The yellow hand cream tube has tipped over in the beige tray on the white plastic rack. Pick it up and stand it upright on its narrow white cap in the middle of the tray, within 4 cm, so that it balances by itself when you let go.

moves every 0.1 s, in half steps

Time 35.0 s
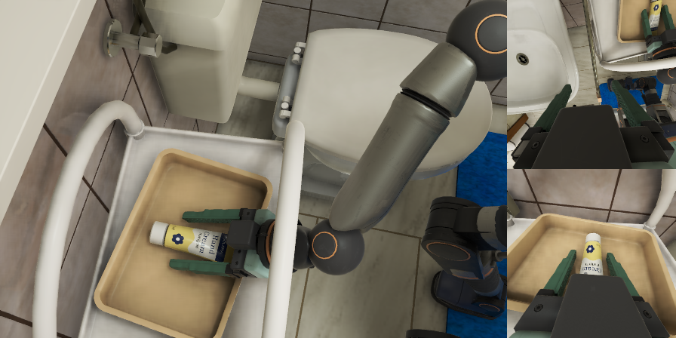C566 R472684307416550519523500597059e564620342 L497626237501600500529500596080e555561196

R500500502500500498496
hold
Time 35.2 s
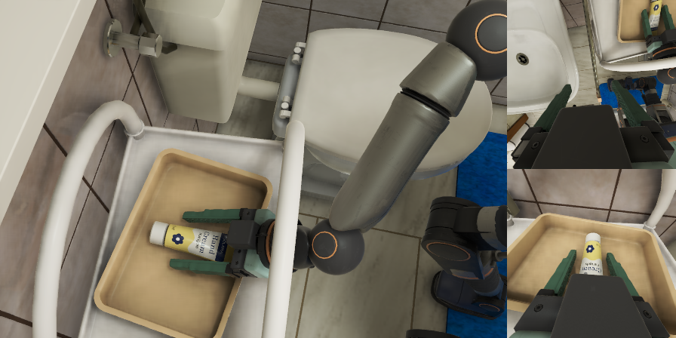C566 R472684307416551519523500597055e564620343 L497626237501600500529500596080e555561196

R500500500500500500496
hold
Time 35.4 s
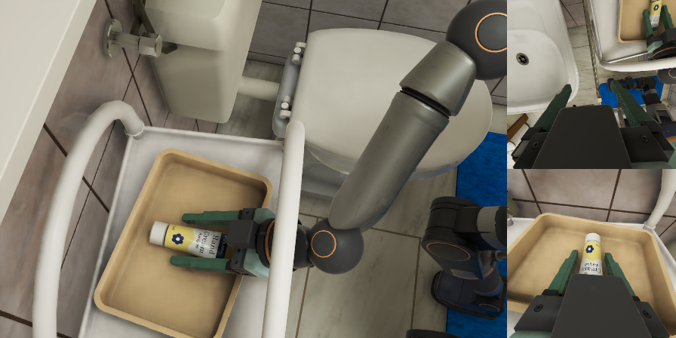C566 R472684307416551519523500597052e564620343 L497626237501600500529500596080e555561196

R502500500500500500496
hold
